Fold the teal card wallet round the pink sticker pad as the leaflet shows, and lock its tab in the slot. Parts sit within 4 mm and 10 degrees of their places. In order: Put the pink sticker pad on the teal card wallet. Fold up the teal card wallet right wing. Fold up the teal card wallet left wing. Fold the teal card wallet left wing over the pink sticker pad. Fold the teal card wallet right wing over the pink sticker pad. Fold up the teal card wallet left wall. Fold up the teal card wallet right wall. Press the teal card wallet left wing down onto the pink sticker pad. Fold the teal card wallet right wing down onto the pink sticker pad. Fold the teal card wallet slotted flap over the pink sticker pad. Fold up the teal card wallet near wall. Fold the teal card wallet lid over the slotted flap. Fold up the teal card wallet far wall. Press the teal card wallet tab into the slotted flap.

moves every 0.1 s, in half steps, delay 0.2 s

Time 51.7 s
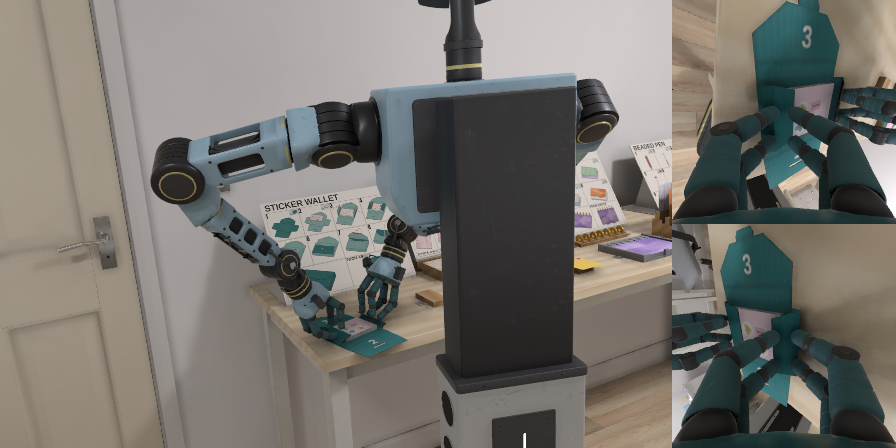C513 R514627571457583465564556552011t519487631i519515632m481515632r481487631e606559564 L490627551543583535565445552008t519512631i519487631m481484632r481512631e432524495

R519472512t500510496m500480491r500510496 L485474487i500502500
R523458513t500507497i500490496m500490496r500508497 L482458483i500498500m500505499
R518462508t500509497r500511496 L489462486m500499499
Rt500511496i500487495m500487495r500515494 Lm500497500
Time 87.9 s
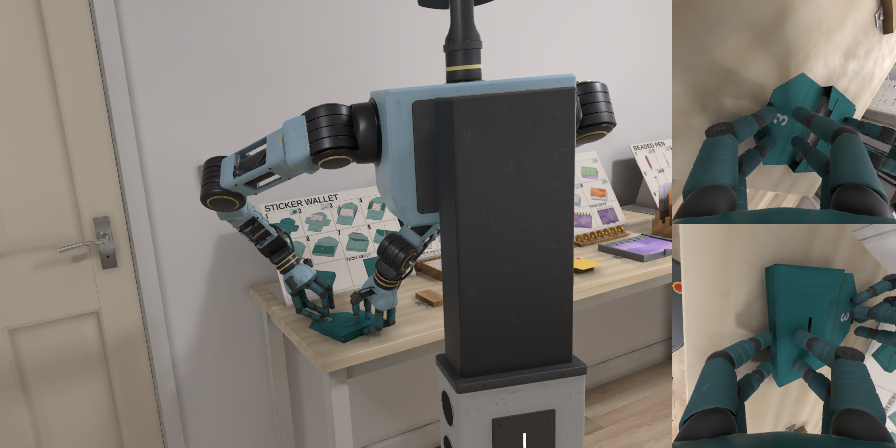C513 R511629559468586539445449567020t518482631i519518631m481518631r481482631e589544568 L484629582553584486578446468014t519516631i519486630m481484631r481516631e444536529

L502498500498500500500i500500501
L500494498510500498500i500499501m500498500
L498490498515500495500i500498501
L498486498517500494500m500500499
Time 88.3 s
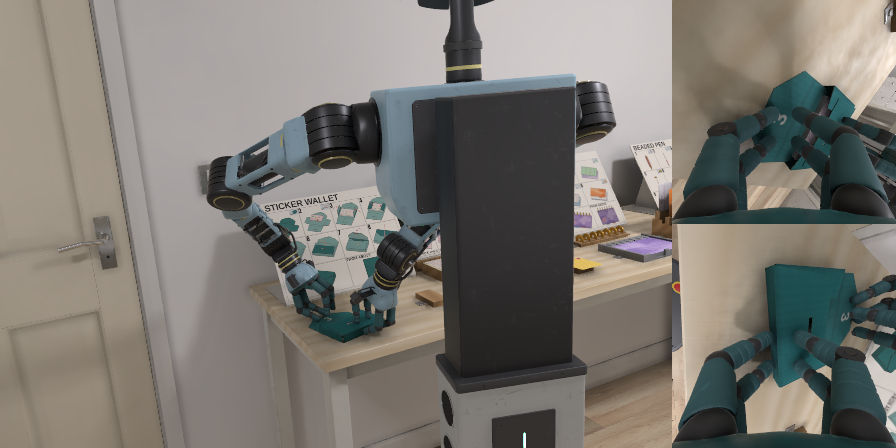C513 R511629559468586539445449567019t518482631i519518631m481518631r481482631e588545568 L484629582551584481579445472012t519516631i519487630m481484632r481516631e446536532

Rr500501500 L495484503511508495500i500497501m500501500
Rt500501501 L491482506502522500500
Rt500500501 L490484512495534503500m500501500
L496490517493540504500e541502557
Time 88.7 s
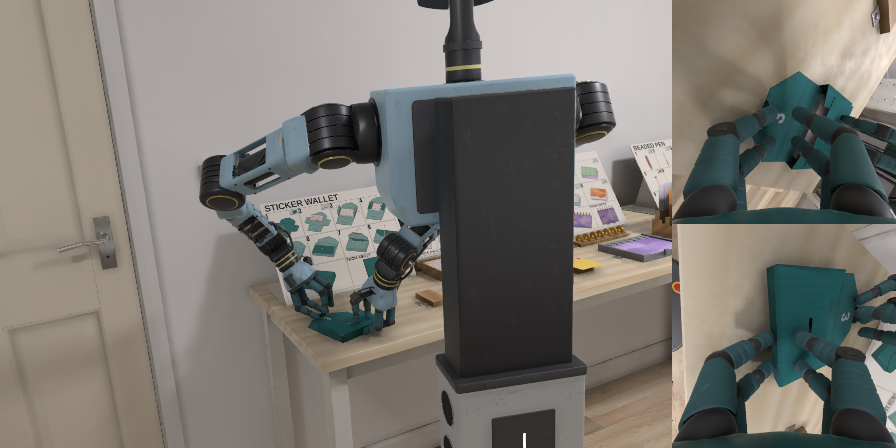C513 R511629559468586539445449566019t518482630i519518631m481518631r481483631e588545568 L483627582553584486577446465014t519516631i519485631m481483631r481516631e443535528

Rr500499500 L500496518493544504500
Rr500499500 L502498518495546505500
Rm500499500r500499500 L502500518495546505500
Rr500501500 L502500518495546505500
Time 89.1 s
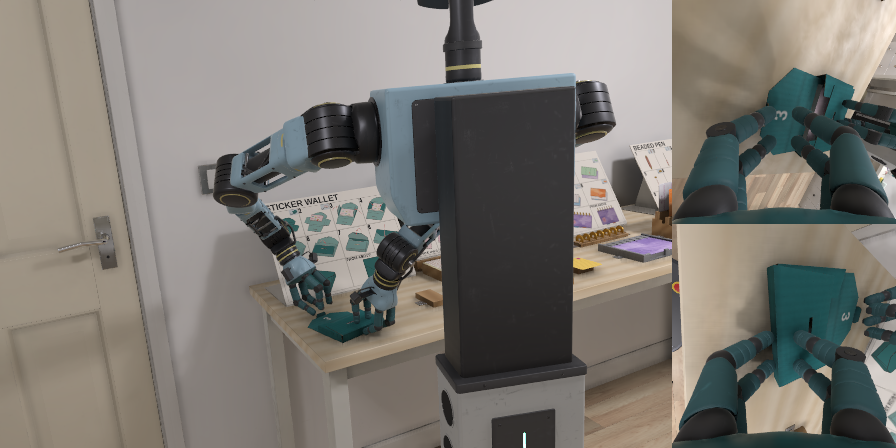C513 R511629559468586539445449567019t518482631i519518631m481518631r481482631e588544568 L482625585547584471568445451015t519516631i519484631m481484631r481516631e449536536

Rr500501500 L503498516497538505500
hold
hold
L502498498
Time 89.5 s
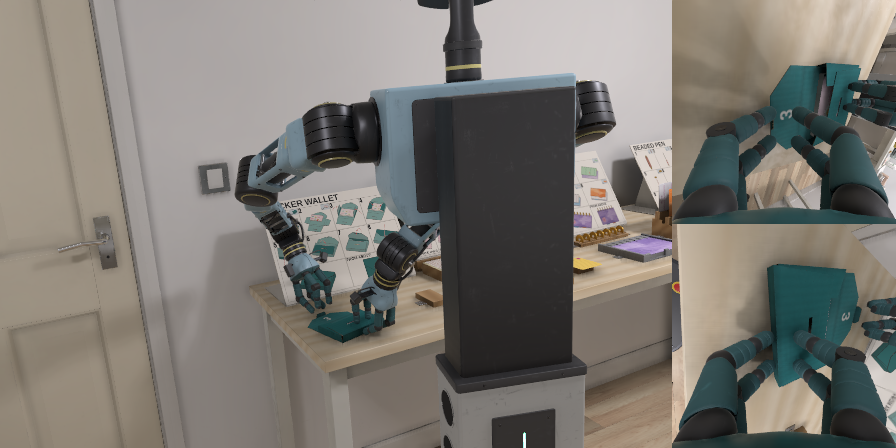C513 R511629559468586539445449566019t518482631i519518631m481518631r481482631e588544568 L481626588536584459555445437015t519516631i519484631m481484631r481516631e458538545

hold
hold
L503508495t500502500i500498500m500499500r500502500
L505516493
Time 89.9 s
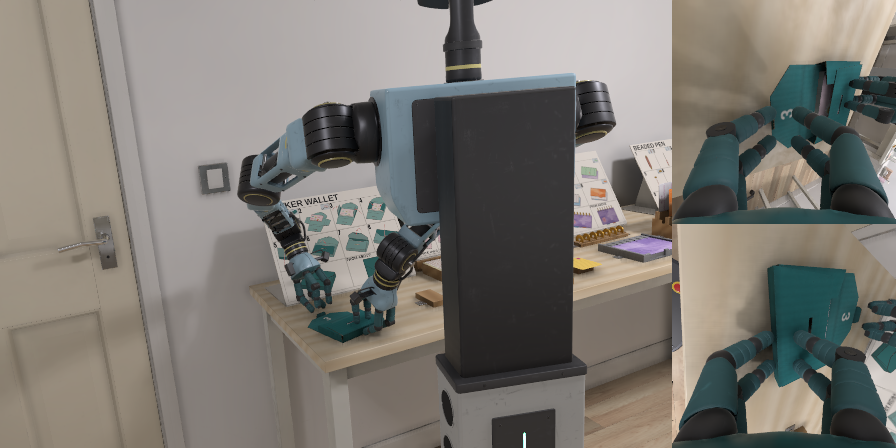C513 R511629559468586539445449566019t518482631i519518631m481518631r481483631e588544568 L481625588535584458554446436015t519516631i519484631m481484631r481516631e459538546

L507520492
L507518492
L510512488
L515506482
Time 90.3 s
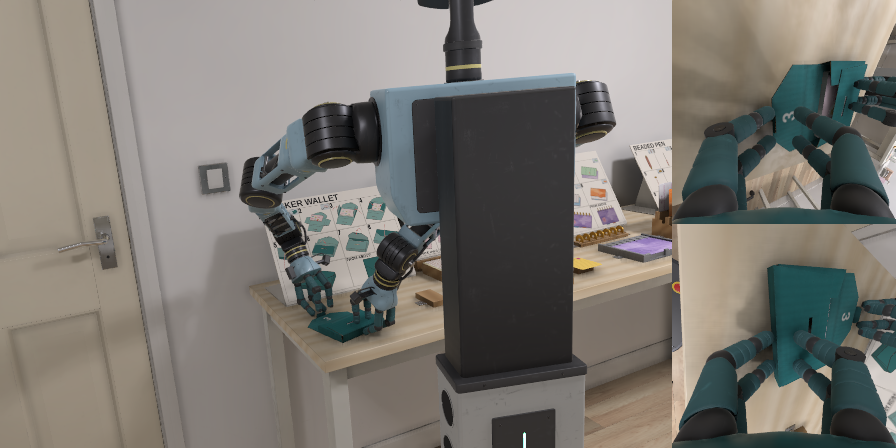C513 R511629559468586539445449566019t518482631i519518631m481518631r481483631e588544568 L482628587535584458554446436019t519518631i519482631m481483631r481518631e460539546

L516500480
L515500482m500499500
L513500485m500499500
L511500485
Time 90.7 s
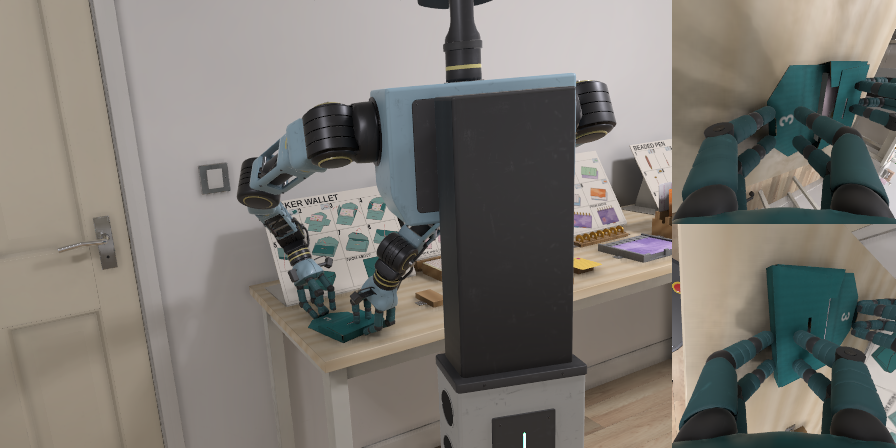C513 R511629559468586539445449567020t518482632i519518631m481517631r481482631e588544568 L483629585535584459554446435019t519518631i519483631m481483631r481518631e459539545

Rt501501499m500499499 L510492488
L508486490
L508478490
L508472490i500504499m500504500
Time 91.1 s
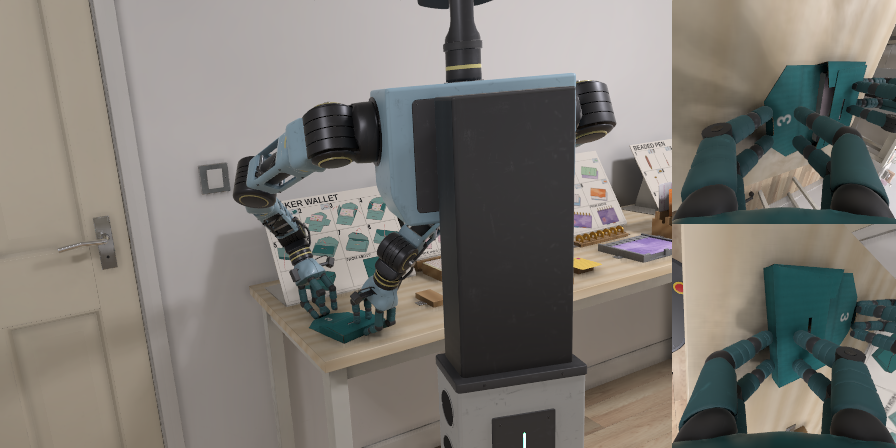C513 R511629559468586539445450567020t519481631i519518631m481517631r481482631e588544568 L484628584534584459554446435022t519518631i519479632m481479631r481518631e457538544

Rt500502499 L512468487i500505499m500505499
Rm500500501 L515466482i500506499m500506499
Rt500503500m500501501 L520466477i500507499m500507499
Rr500503499 L523470473i500508498m500508498
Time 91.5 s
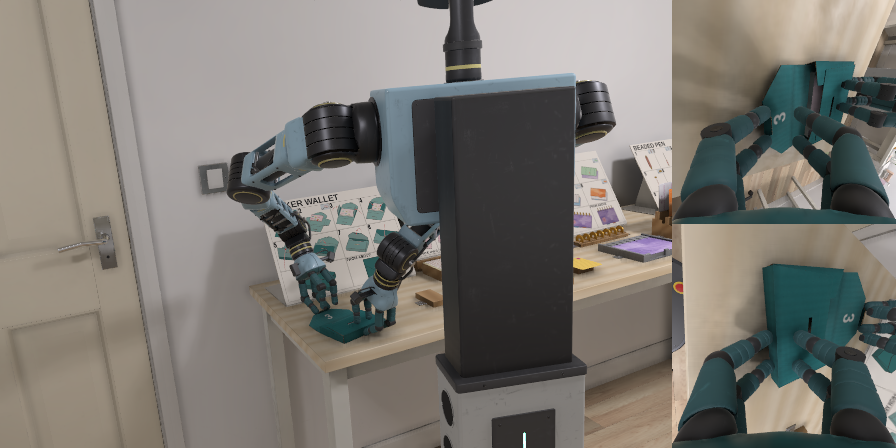C513 R511629559468586539445450567020t519481631i519518631m481517630r481481631e588544568 L485624583534585459554447435023t519518631i519478632m481478632r481518631e455536543

L528476467i500509498
Rt500504499 L531482465i500508498m500508498
L533490462i500505499
Rr500504499 L531496463
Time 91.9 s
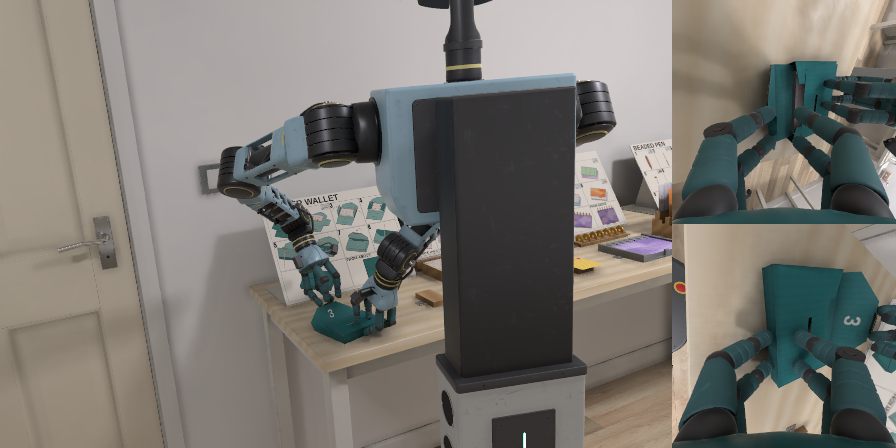C513 R511629558468586539445450567020t519481631i519518631m481517631r481481631e588544568 L488619580534585459554447435017t519518631i519484630m481485630r481518631e450532540

L527500465i500498501m500498501
Rt499503500 L526504470i500496501m500496502
L525508472i500495502m500495502
Rr500502500 L521510475i500495502m500495502
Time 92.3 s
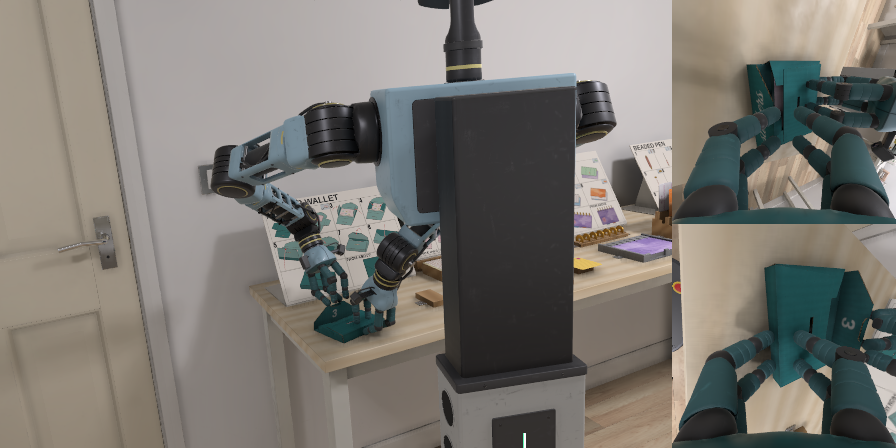C513 R511629559468586539445450567019t519483631i519518631m481519631r481483631e588544568 L493618574534584459554446435013t519518631i519488629m481488629r481518631e448531537

L512498487i500495502m500494502
Rt500501499m500498499r500501500 L500482500i500495501
Rr500499500 L484474520i500495501m500495501e502486508
Rt501500499 L473478535i500498500
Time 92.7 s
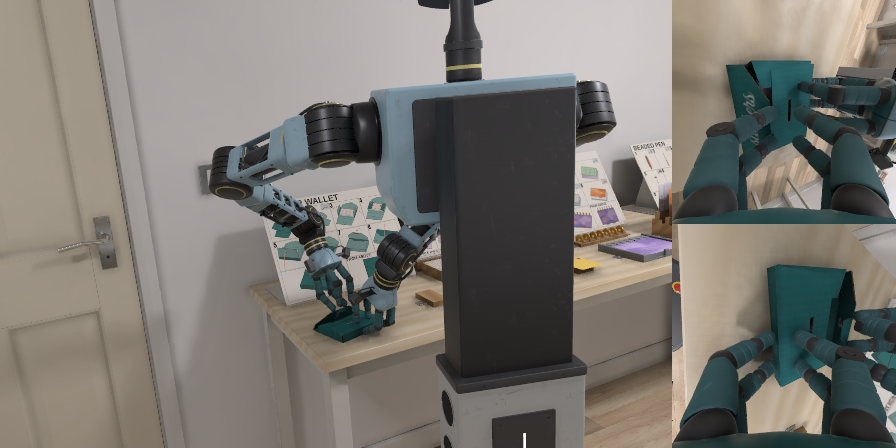C513 R511629559468586539445449566018t518484631i519518631m481519631r481484631e588544568 L495619571535584458554446435017t519518631i519484631m481484631r481518631e447532536

Rt501500500 L463486547502500502500
Rr500499500 L458492552505500505500i500501500
L455500555508500507500m500501500
L454510553510500508500m500502499
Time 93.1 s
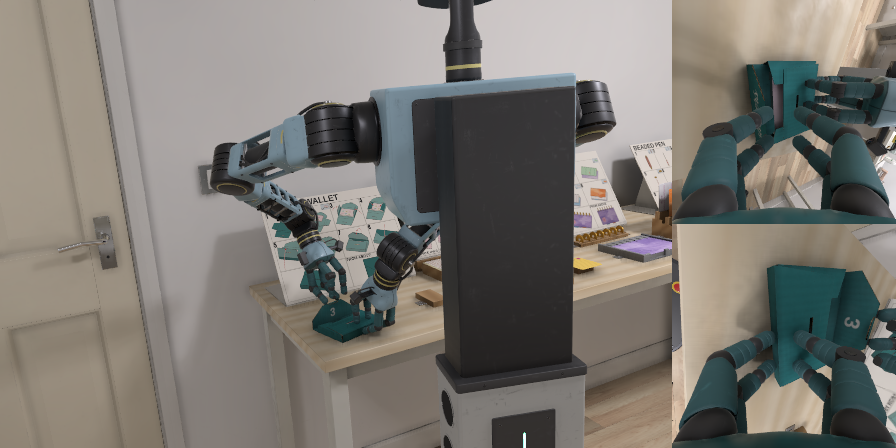C513 R511629559468586539445449566018t519483631i519518631m481518631r481483631e588544568 L490615577535584459554446435020t519518631i519481631m481481632r481518631e448530537

Rm500499500 L459524548510500508500
Rt500499500 L468538540510500510500
L479548525
L488552513
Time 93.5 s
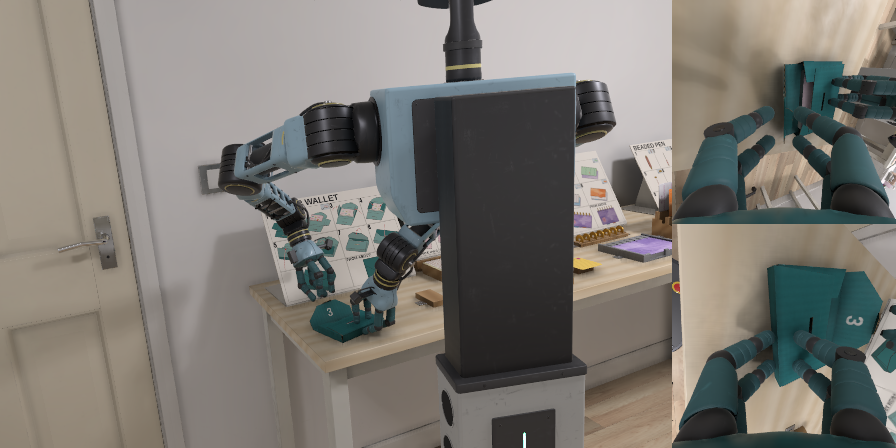C513 R511629559468586539445449566018t519483631i519518631m481517631r481483631e588544568 L483618586531587463556451433019t519518631i519482631m481482631r481518631e451531541

L495540503
hold
hold
hold
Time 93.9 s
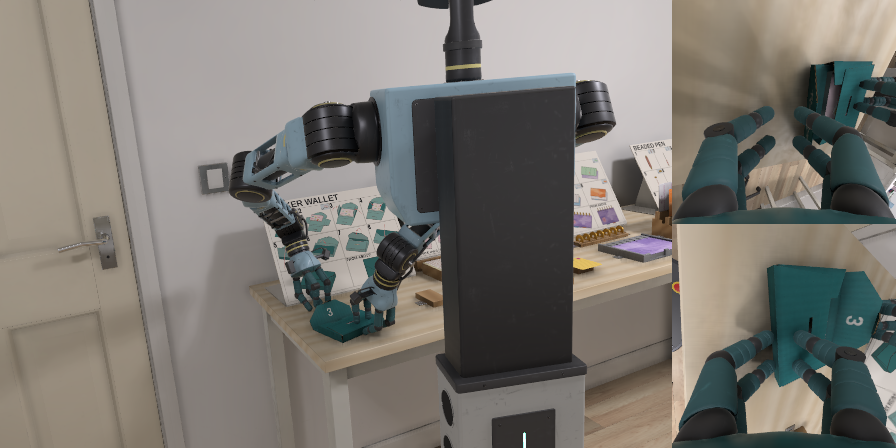C513 R511629559468586539445449566019t519482631i519518631m481517631r481483631e588544568 L480626589529589465557454432019t519518631i519482631m481482631r481518631e455535544

hold
hold
L505508497
Rm500500501 L510516492
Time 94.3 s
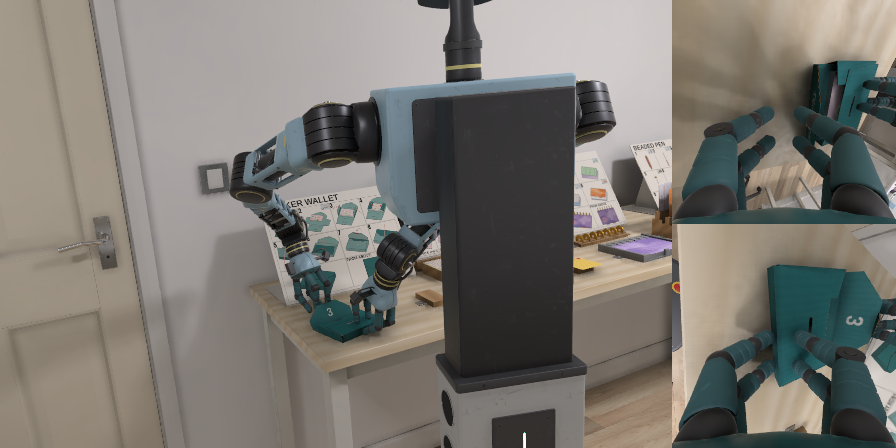C513 R511629559468586539445449566019t519482631i519518631m481517631r481483631e588544568 L480626589529589465557454432019t519518631i519482631m481482631r481518631e456536544

L519516482498500498500
L525510472495500495500
L529504465490500492500
L532500460488500490500
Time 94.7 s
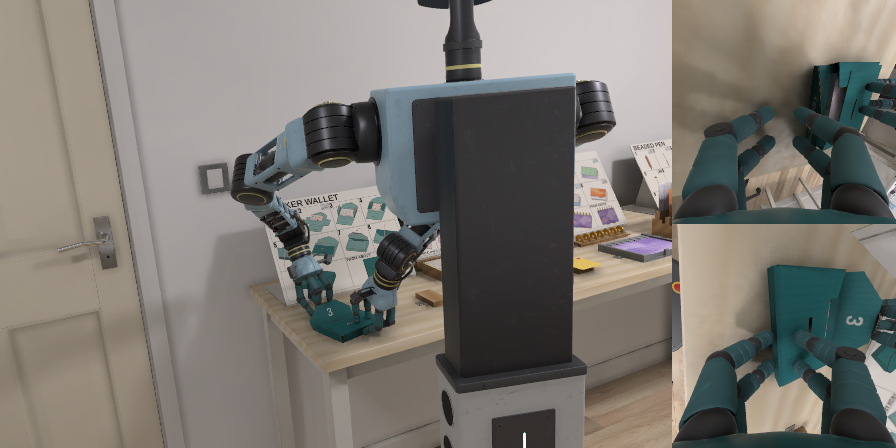C513 R511629559468586539445449566019t519482631i519518631m481517631r481483631e588544568 L482628587530589464557454432019t519518631i519482631m481482631r481518631e456537544

L532498460487500488500
L533498462487500488500
Rm500501500 L529500465
L528500467
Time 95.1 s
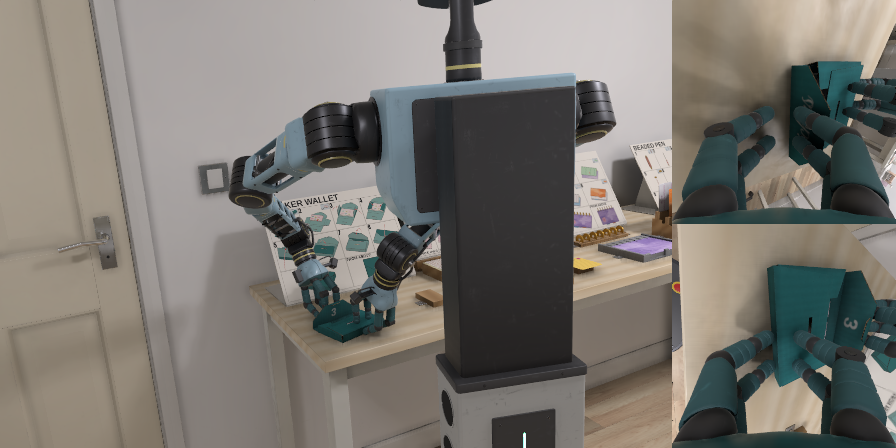C513 R511629559468586539445449566019t519482631i519518631m481517632r481483631e588544568 L487629581534584459554446435019t519517631i519482631m481482631r481517631e455538542

L523502473
L520502477
L515502482
L513500485
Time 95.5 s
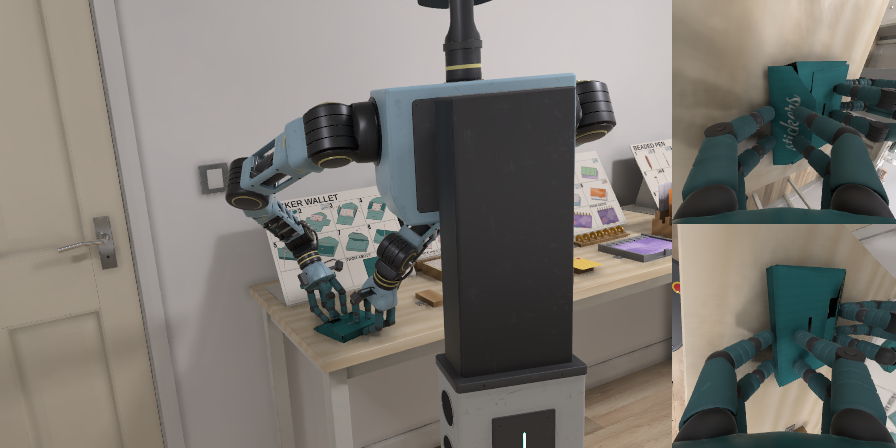C513 R511629559468586539445449566019t519482631i519518631m481517631r481482631e588544568 L491629576537582456553443437018t519517631i519483631m481482631r481517631e454538541

hold
Rm500500499r500501500 L510500490t500502501e501496504
Rt499502500 L508498490
L507494492i500502499m500502500
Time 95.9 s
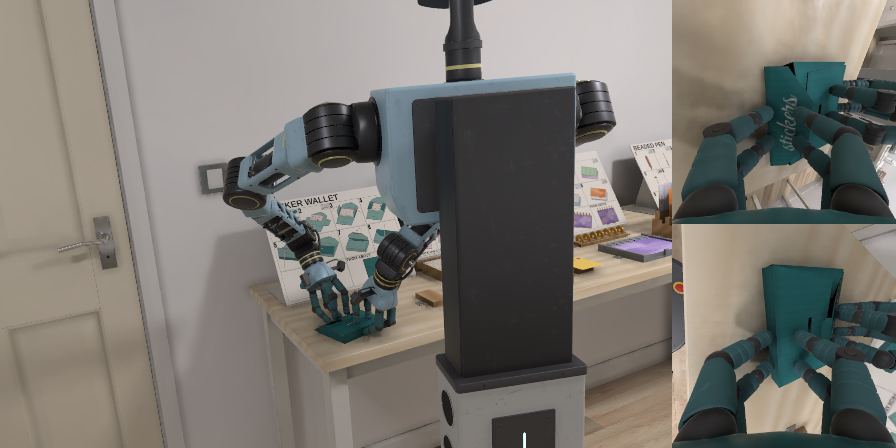C513 R511629559468586539445450567020t519481631i519518631m481518631r481481631e588544568 L492629575537582457553443437019t519517631i519481631m481481631r481517631e453538540

Rr500502500 L507490492t500502501i500503499
L507486492
Rt500503500m500500501 L508486490i500505499m500505499
L510486490t500501500i500506499m500506499
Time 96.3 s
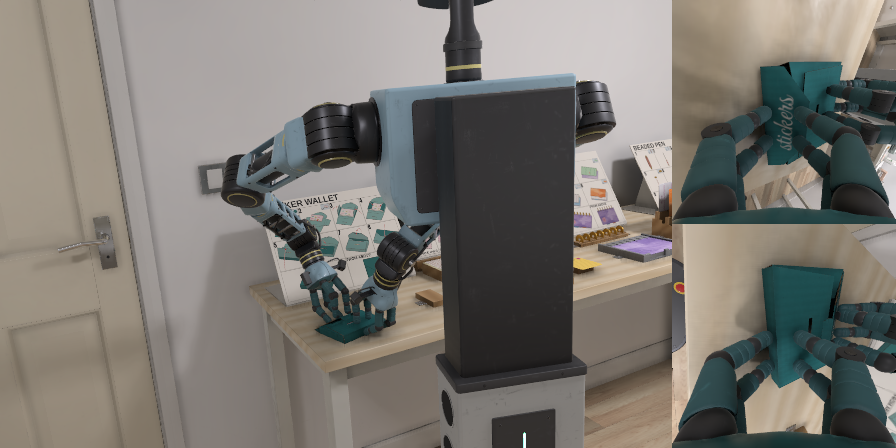C513 R511629559468586538445450567020t518481631i519518631m481518631r481481631e588544568 L493628574536582457553443437022t519518632i519479632m481479632r481518631e452537540

L512488487i500507498
Rr500503500 L512488487498500498500t500499499i500508498m500507498
L503490495i500508498m500508498
Rt501503499 L495494507i500508498
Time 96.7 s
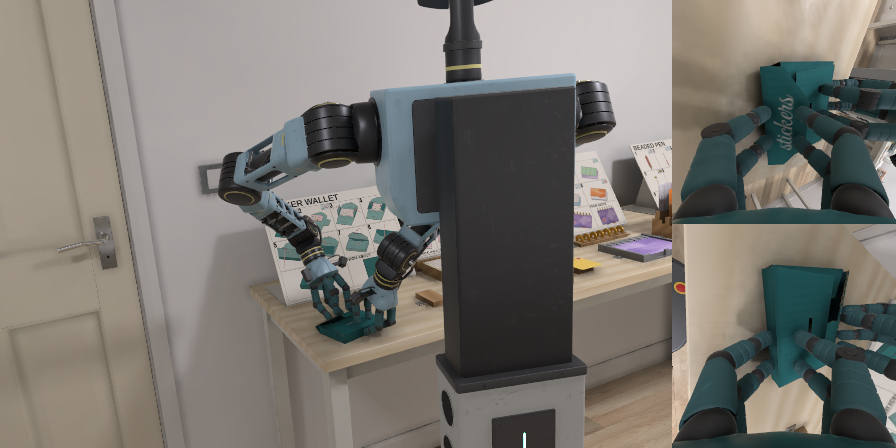C513 R511629558468586538445450567020t518482632i519518631m481518631r481482631e589544568 L493625573536583457553444437023t519519632i519479632m481480632r481518631e451535539

Rt501503499 L485502518m500505499
Rm500499499 L482512522
L485518518495500497500i500501500m500499500
Rm500498499r500500499 L492520510492500493500i500496501m500497501
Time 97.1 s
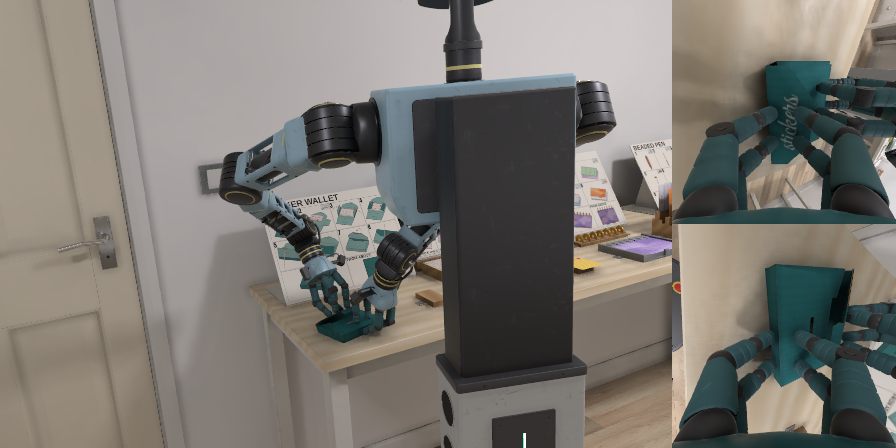C513 R511629559468586539445449566018t519484631i519518631m481519632r481484631e588544568 L492625575537582456553442437015t519518631i519486630m481486630r481518631e451535539

L502516500492500493500m500496501
Rr500499500 L508512492i500496501
Rt499500500 L512506487
L513500485502500502500
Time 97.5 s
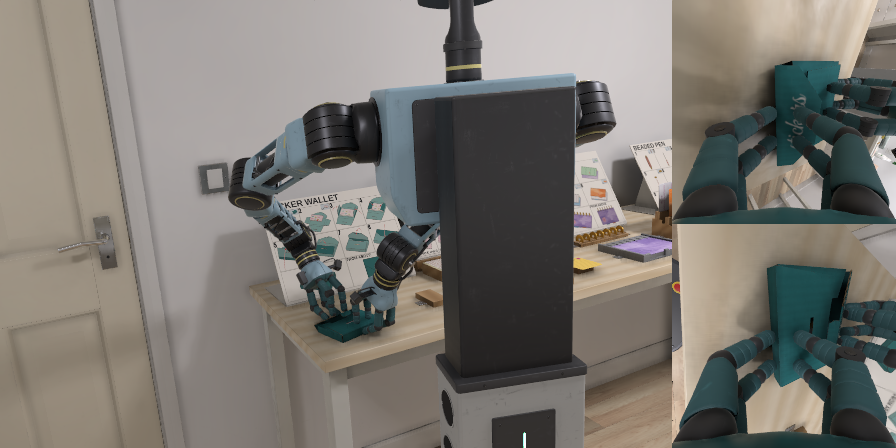C513 R511629559468586539445449566018t519484631i519518631m481518631r481484631e588544568 L491628576540579453551438440017t519518631i519484631m481484631r481518631e455539542

L511492485505500505500
L511486485510500508500
Rt500500499 L512484487510500510500
L512484487510500508500
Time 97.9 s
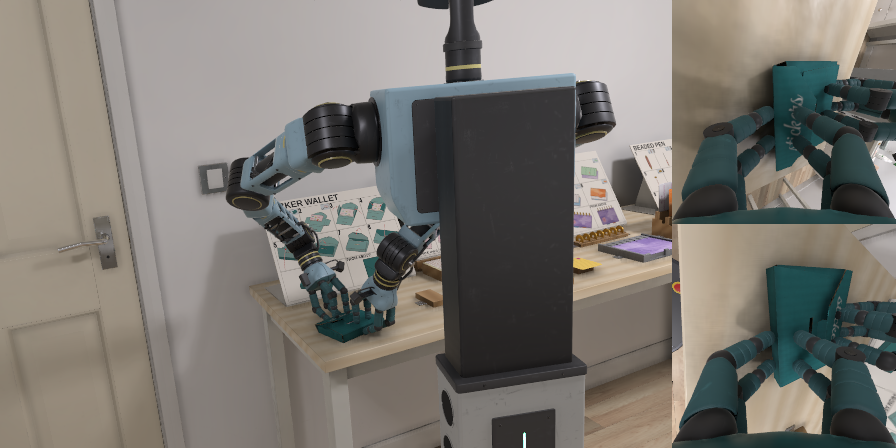C513 R511629559468586539445449566018t518483631i519518631m481518631r481483631e588544568 L492628574539580454551440439019t519518631i519482631m481482631r481518631e454539541

L510488490510500506500
L508494492507500505500
Rm500499501 L507500494505500505500i500503499m500502499
Rt501500501 L505502495505500505500
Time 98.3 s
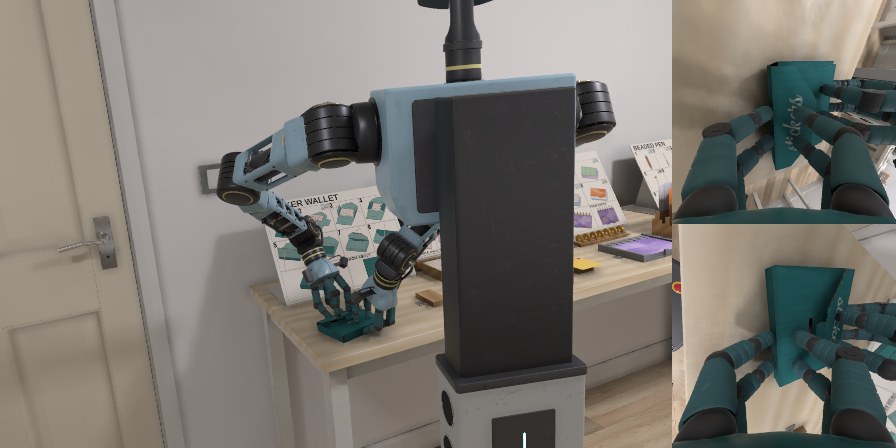C513 R511629559468586539445449566019t518482630i519518631m481517630r481482631e588544568 L494626573535584459554446435021t519518631i519481631m481481632r481518631e450535538

Rm500500501 Lm500503499
Li500504499
Lm500503499
Lm500504499
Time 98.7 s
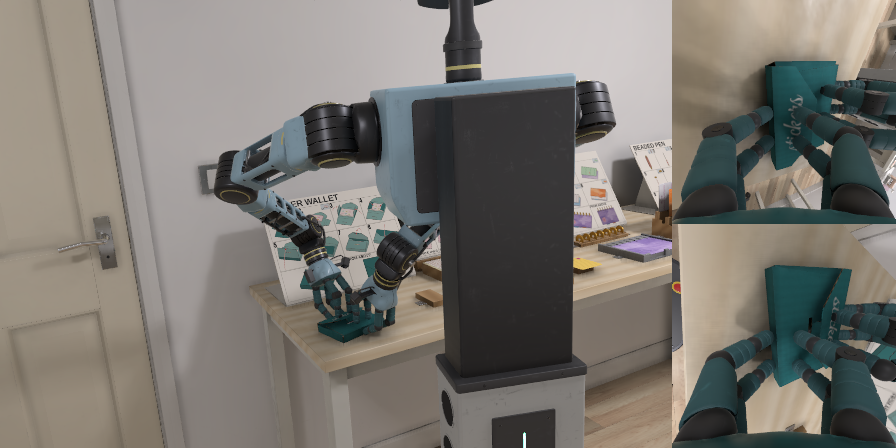C513 R511629559468586539445449566019t519482631i519518631m481517631r481482631e588544568 L494626572533586461556450434020t519518631i519481631m481481631r481518631e449534537

Li500504499
hold
Rt499501500 Li500504499
L503498497503500503500i500504499
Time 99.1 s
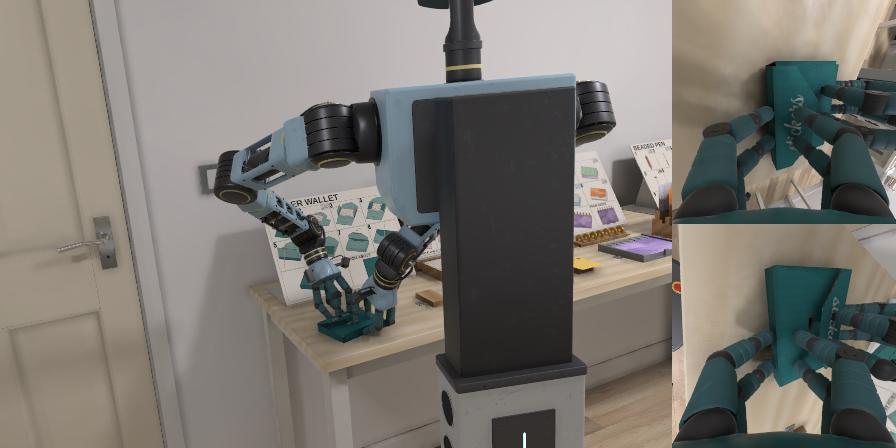C513 R511628559468586539445449566019t519482631i519518631m481517631r481482631e588544568 L494626572533586461556450434020t519518631i519482631m481482631r481518631e449534537

Rt499501499m500501500 L503498497508500507500
L503500497512500510500i500504499
L503500497512500510500
Rt500501500
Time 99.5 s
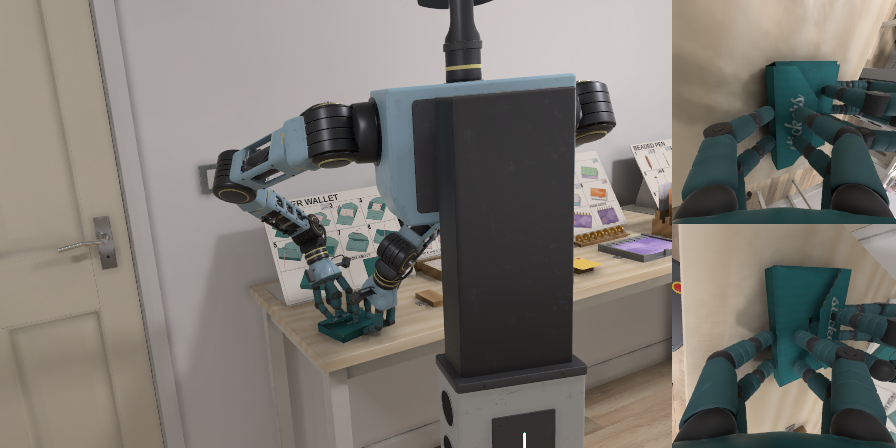C513 R511629559468586539445449566019t518482631i519518631m481517631r481482631e588544568 L494626572531588464557452433019t519518631i519482631m481483631r481518631e449534537

hold
hold
Rt501501500 Lm500502500
hold
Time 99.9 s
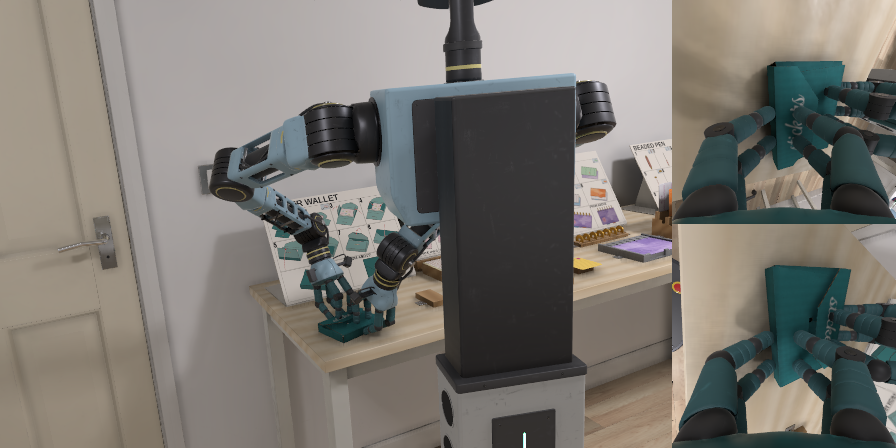C513 R511629559468586539445449566019t519483631i519518631m481517631r481482631e588544568 L494627572528590467558457431018t519518631i519483631m481483631r481518631e448533536

Lm500501500
L503498497503500503500
L503498497505500505500
L503498497507500505500i500502500
L502500498505500505500
L503502497510500508500
L503502495513500512500m500500499e496486501
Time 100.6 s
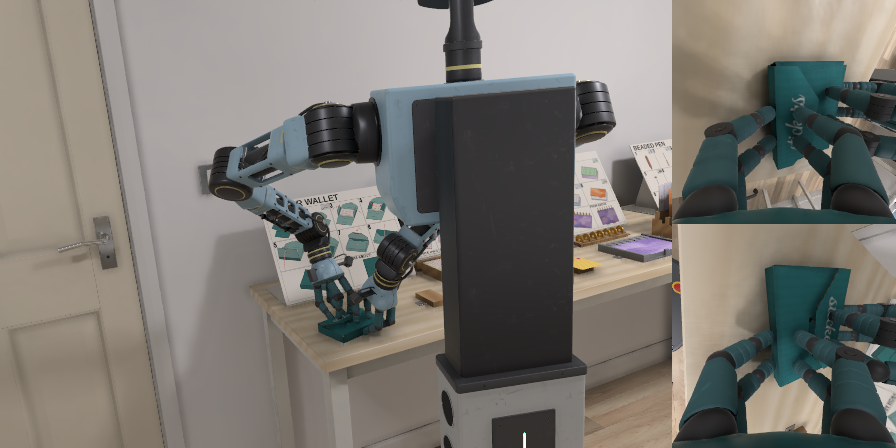C513 R511629559468586539445449566019t519483631i519518631m481518631r481482631e588544568 L494627572526592469559460430018t519518631i519483631m481483631r481518631e447532536

Rt499500500 L505502495517500513500
L505502495515500513500i500501499
Rm500501501 L503502495510500510500m500499500
L503502497m500499501
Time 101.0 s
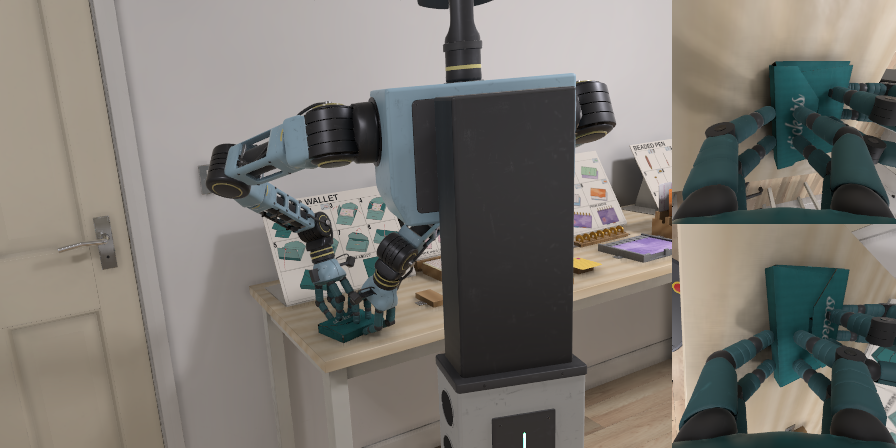C513 R511629559468586539445449566019t519483631i519518631m481518631r481482631e588544568 L494627572521595476561468427018t519518631i519483631m481483631r481518631e446530535

Lr500499500
Rm500499500
hold
Rt501500500 Lt500500501
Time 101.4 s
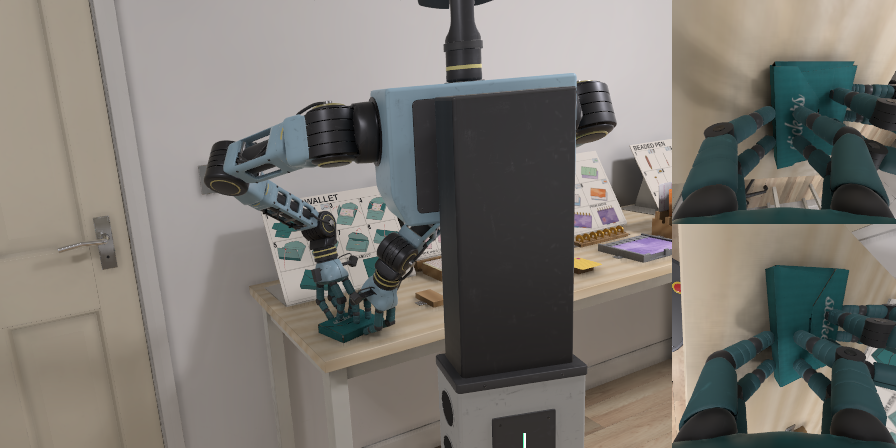C513 R511629559468586539445449566019t518483631i519518631m481518632r481482631e588544568 L495627572517597480562474426018t519518631i519483631m481482631r481518631e446529535

R506490499498504500500 L498494500502498500500i500500499
R513476495494510501500m500499499 L490480502502492500500
R522466497484520501500 L480472500501480496500i500499500
R527468502470534502500 L472472492498464492500i500499501
R529476510460544503500m500501500 L466480483497450488500
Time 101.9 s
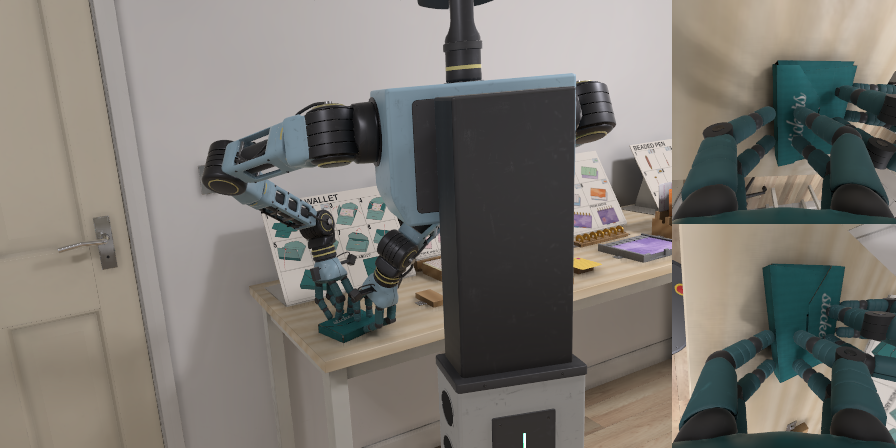C513 R512627559469587538448451569019t519483631i519518631m481517631r481482631e589544568 L494625572518597481564474428018t519518632i519483630m481482631r481517631e445528534

R530482516456550504500m500501500 L465486479499442488500
R532484517454552504500 L465488479499440488500t500500499r500501500
R533484519454554504500 L464488477499440486500
R531486520454554504500 L466488475499440486500
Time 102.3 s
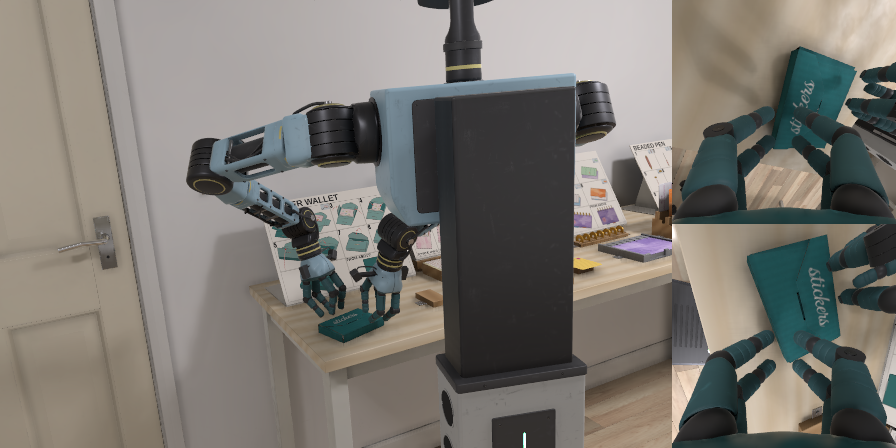C513 R517623560475594525468468589019t519483631i519518631m481518631r481483631e596543572 L488622570528595487580469448019t519518632i519482631m481482631r481517631e439526526

R525488521454554506500 L468490474499440486500
R516494525454552506500 L475494471497440486500
R504502530454552504500 L487500468497440486500
R497508531454552504500 L501506465499440486500
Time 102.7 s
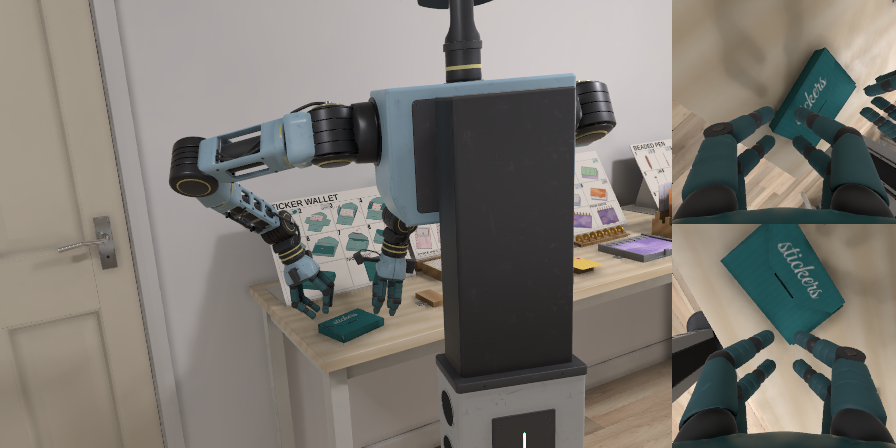C513 R521620564477597506499494600019t519483631i519518631m481518631r481483631e605545574 L482620567539592499590462479019t519518631i519482631m481482631r481518631e434525513

R491512533454552504500 L510512461499440486500
R489514535454554506500 L514514460499442486500
R487514536454554506500 L515514458499442486500
R487514536456554505500 L515514458499440488500
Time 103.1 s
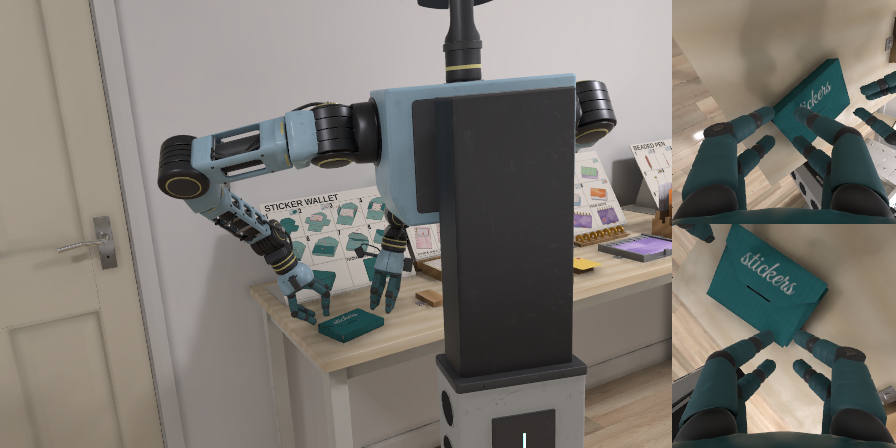C513 R520622569474596486529521593019t519483631i519518631m481518631r481483631e608548572 L482622561544589512588455512019t519518631i519482631m481482631r481518631e432523503

R489514533456552504500 L515514458499440488500
R490514529458548505500 L516512462499444488500
R491510524466542503500 L516510468499454488500
R496508517476530503500 L513506477500468490500
